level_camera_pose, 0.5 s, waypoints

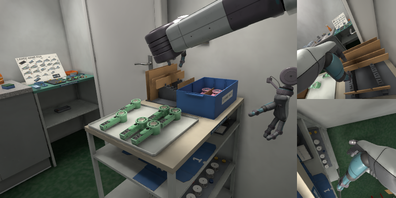R 505 448 810, -81 58 -11, 58 81 -9, 119, tips 21 -14 152, 30 130 154, 6 130 155. L 152 188 1174, -8 99 7, 86 10 -50, 32, tips 21 -22 153, 21 -95 155, 8 -54 93. Base. Camera 1237, -2 33 94, 100 7 0
R626612452419558489558581491119t500500500i500500500m500500500 L538547543492599507586510450032t500500500i500500500m500500500 B500500500

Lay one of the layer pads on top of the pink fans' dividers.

L523547562486598512589517458005t500482500i502521500
